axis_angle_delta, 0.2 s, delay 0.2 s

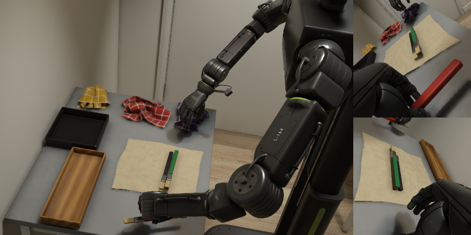R 350 -163 92, 0 0 -100, 64 77 0, 39, tips 12 13 104, 18 65 106, 3 65 105, -11 66 102, -23 67 92. L 413 270 58, 0 -3 -100, -21 98 -3, 12, tips 13 -24 105, 18 -49 105, 3 -48 105, -10 -45 103, -24 -45 91. Base. Camera 336 1093 1111, 5 -78 -63, -98 -15 11

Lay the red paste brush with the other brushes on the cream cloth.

right position: 0.0 0.0 0.0; thumb: 0.0 0.0 0.0; index: 0.0 0.0 0.0; middle: 0.0 0.0 0.0; ring: 0.0 0.0 0.0; little: 0.0 -0.1 0.0
left position: -0.2 -5.2 0.8; rotation: 0.05 0.01 1.00 16.4; gripper: 0.0; thumb: -0.2 -1.2 -0.3; index: -0.1 0.6 -0.2; middle: 0.0 0.2 -0.1; ring: 0.1 0.4 -0.2; little: 0.0 0.0 0.0
base: 0.0 0.0 0.0
